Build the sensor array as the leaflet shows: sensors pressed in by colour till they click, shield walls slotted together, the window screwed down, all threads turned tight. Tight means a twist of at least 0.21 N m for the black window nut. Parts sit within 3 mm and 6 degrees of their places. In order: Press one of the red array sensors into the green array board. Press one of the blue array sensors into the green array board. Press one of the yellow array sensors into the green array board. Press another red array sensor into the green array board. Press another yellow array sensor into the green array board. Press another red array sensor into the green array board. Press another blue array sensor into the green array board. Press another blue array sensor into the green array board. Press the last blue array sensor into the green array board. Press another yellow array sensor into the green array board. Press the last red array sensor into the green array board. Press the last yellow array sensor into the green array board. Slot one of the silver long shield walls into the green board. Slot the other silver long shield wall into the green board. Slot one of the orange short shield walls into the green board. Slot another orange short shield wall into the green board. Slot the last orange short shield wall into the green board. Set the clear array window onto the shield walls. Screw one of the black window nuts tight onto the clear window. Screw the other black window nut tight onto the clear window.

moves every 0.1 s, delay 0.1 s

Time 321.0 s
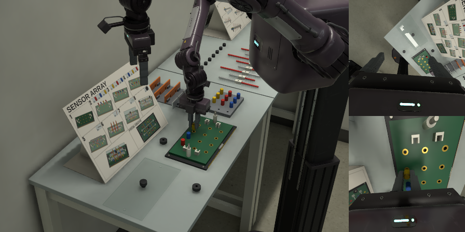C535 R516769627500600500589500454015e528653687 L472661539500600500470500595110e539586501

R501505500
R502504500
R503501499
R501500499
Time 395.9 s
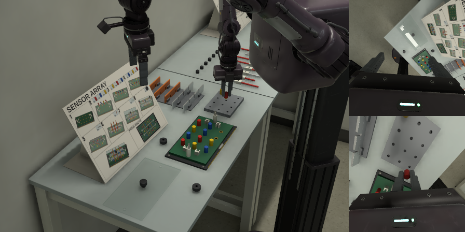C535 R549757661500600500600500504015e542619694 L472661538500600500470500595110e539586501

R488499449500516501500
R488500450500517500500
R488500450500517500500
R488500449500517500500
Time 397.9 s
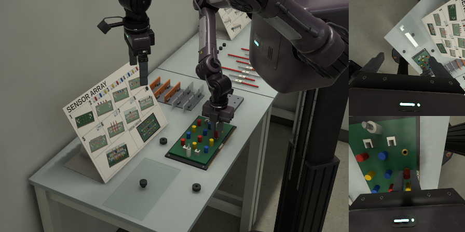C535 R538771616500600500589500454015e529662684 L472661538500600500470500595110e539586501

R499502501
R500503502
R500503501
R501502499
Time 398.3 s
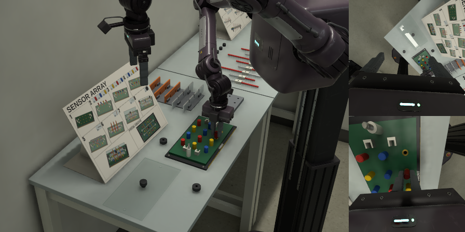C535 R538771617500600500589500454015e529662684 L472661538500600500470500595110e539586501

hold
hold
hold
R501502499
R501505499
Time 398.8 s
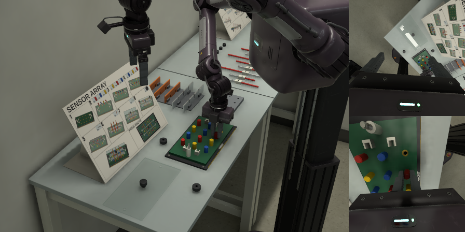C535 R538772617500600500589500454015e529662684 L472661538500600500470500595110e539586501

R501506499
R501508499
R500508499
hold
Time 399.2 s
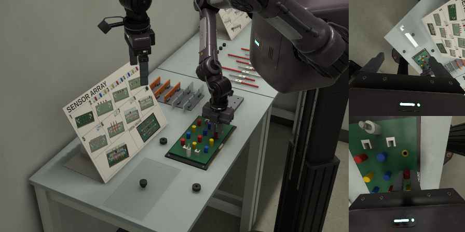C535 R538772617500600500589500454015e529662684 L473661538500600500470500595110e539586501

R500504499
R500500499
R500499499
hold
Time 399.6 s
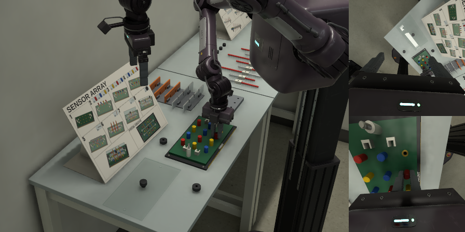C535 R538772617500600500589500454015e529662684 L472661538500600500470500595110e539586502

hold
hold
R500499499500500500516
hold
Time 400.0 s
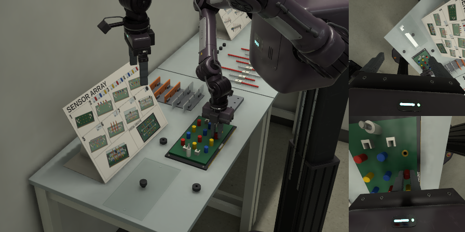C535 R538772617500600500589500454015e529662684 L472661538500600500470500595110e539586501

hold
R501499499
R502498499
R502488500
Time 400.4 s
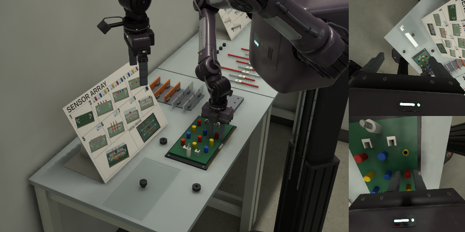C535 R537772616500600500589500454031e529662684 L472661538500600500470500595110e539586501

R502478502
R503470512500496501500
R505469524500492500500
R507479537500489500500
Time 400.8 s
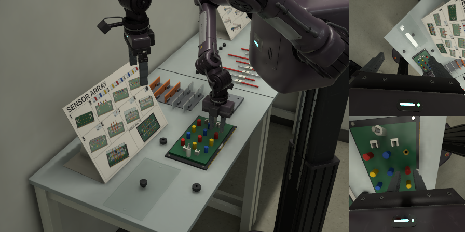C535 R538762620500600500591500458031e532651689 L472661538500600500470500595110e539586501

R509492547500485500500
R509498551500484500500
R508499551500484500500
R508500550500484501500
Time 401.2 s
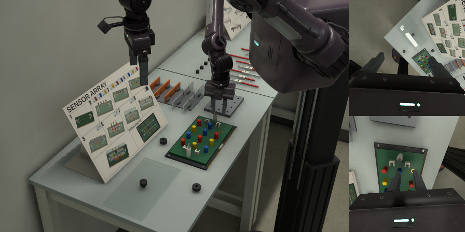C535 R541758641500600500598500479031e540630694 L472661539500600500470500595110e539586501

R509500550500484501500
R509499550500484500500
R508499550500484500500
R509500550500484500500e506483498
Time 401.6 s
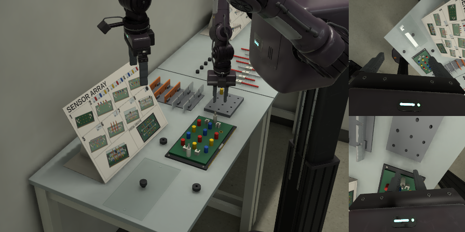C535 R544758663500600500600500503031e543617694 L472661538500600500470500595110e539586501

R509500551500484500500
R508499551500484500500
R509500549500484500500
R508508545501485501500
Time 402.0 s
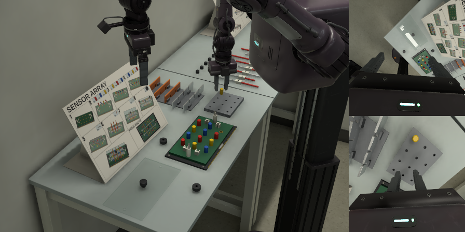C535 R547758686500600499596500527031e543613693 L472661538500600500470500595110e539586501

R507515538501488501500
R505517523500493500500
R503516509500497500500
R501510501
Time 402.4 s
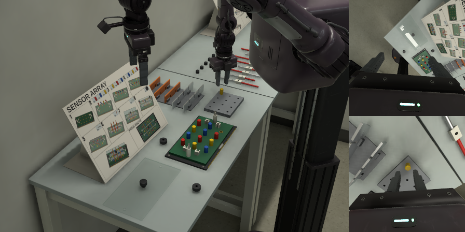C535 R549765700500600499591500542031e542621694 L472661539500600500470500595110e539586501

hold
R501499499
hold
R501500500
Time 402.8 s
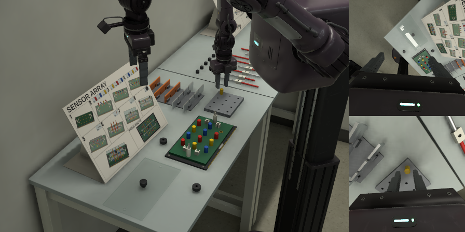C535 R549767700500600500591500542031e541622694 L472661538500600500470500595110e539586501

R501506500
R502513499
R502515499
R501512499
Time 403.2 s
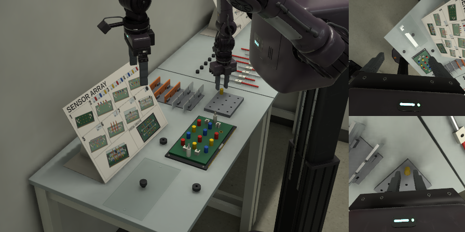C535 R549771700500600500591500542031e541627694 L472661538500600500470500595110e539586501

R501506499
hold
hold
hold
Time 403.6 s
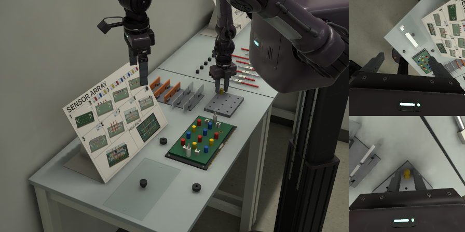C535 R549773700500600500591500542031e540628695 L472661538500600500470500595110e539586501

R501500499500500500470
hold
hold
hold
hold
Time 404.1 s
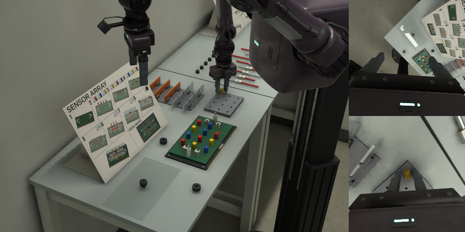C535 R549773700500600500591500542029e540629695 L472661538500600500470500595110e539586501

hold
hold
hold
R501496500
R501489500
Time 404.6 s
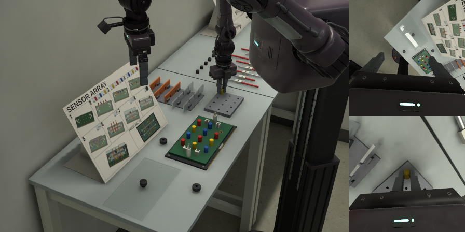C535 R549773700500600500591500542015e540628695 L472661538500600500470500595110e539586501

R501479498
R501467496500501500500
R501465485500505500500
R499474466500512500500
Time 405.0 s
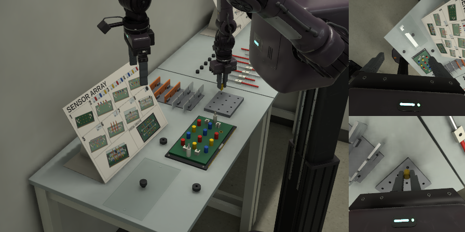C535 R549762699500600500591500541015e542616693 L472661538500600500470500595110e539586501

R496486452500517500500
R496494448500519500500
R497499447500519500500
R497500447500519500500
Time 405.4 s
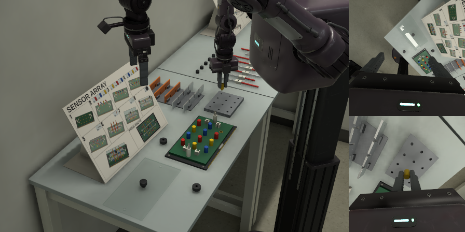C535 R547757678500600500599500516015e543614693 L472661538500600500470500595110e539586501

R497500446500519500500
R497500446500519500500
R496499446500519500500
R496499446500519500500
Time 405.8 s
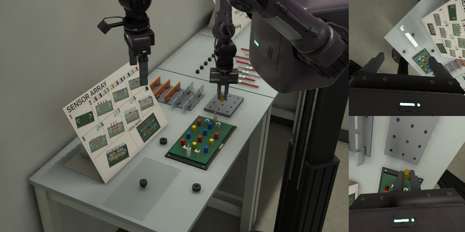C535 R545757655500600500599500487015e541623694 L472661538500600500470500595110e539586501

R497502447500518500500
R497506448500518500500
R497514457500515500500
R499526474500510500500
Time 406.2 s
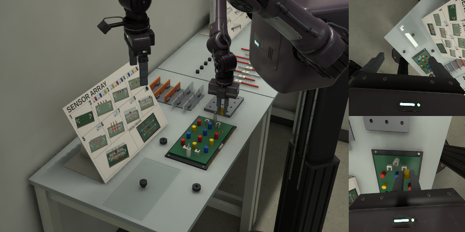C535 R543759632500600500592500460015e536643692 L472661538500600500470500595110e539586501

R501527488500505500500
R502518496
R502508499e496505497
Re495500498
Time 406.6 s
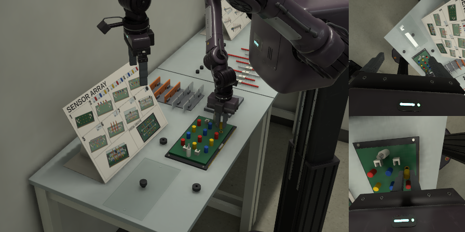C535 R543769627500600500589500454015e533652690 L472661538500600500470500595110e539586501

hold
hold
hold
R501503501
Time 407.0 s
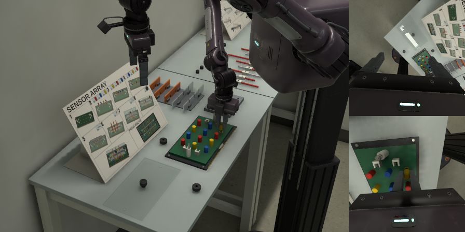C535 R543769627500600500589500454015e533652689 L472661538500600500470500595110e539586501

R501506501
R502504500
R503501499
R501501498
